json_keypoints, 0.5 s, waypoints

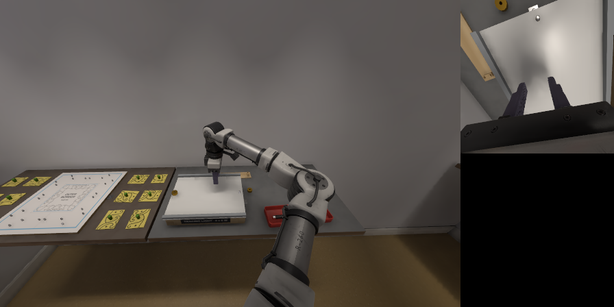R 780 70 125, 0 1 -100, -100 4 0, 40. Base. Camera 259 1 590, 84 1 -54, 1 -100 0
{"arm": {"points": [780.3, 69.1, 245.0, 809.7, 68.7, 124.9, 749.9, 70.8, 125.1]}, "base": [0.0, 0.0, 0.000]}

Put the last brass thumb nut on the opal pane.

{"arm": {"points": [802.1, -25.1, 239.2, 819.2, 0.2, 119.4, 784.5, -48.4, 119.1]}, "base": [-0.1, -0.1, 0.000]}
